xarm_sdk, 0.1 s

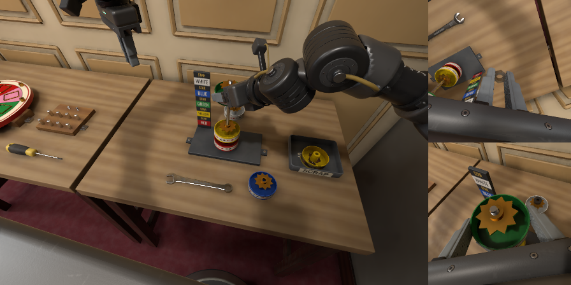R 570 93 241, 59 57 -57, 70 -72 -1, 83. L 538 344 317, 0 0 -100, 59 80 0, 16. Base. Head 15 50. Camera 124 20 568, 62 16 -77, 26 -97 0
right.set_servo_cartesian([570.1, 93.5, 241.2, -179.5, -55.1, 43.7])
right.set_gripper_position(643)
left.set_servo_cartesian([537.7, 344.4, 317.1, 179.9, -0.2, 143.5])
left.set_gripper_position(124)
base.move(0.0, 0.0, 0.0)
head.move(14.9, 50.2)

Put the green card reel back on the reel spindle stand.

right.set_servo_cartesian([570.3, 93.7, 207.0, -180.1, -55.1, 44.2])
right.set_gripper_position(619)
left.set_servo_cartesian([538.0, 344.2, 317.0, 179.8, -0.2, 143.5])
left.set_gripper_position(0)
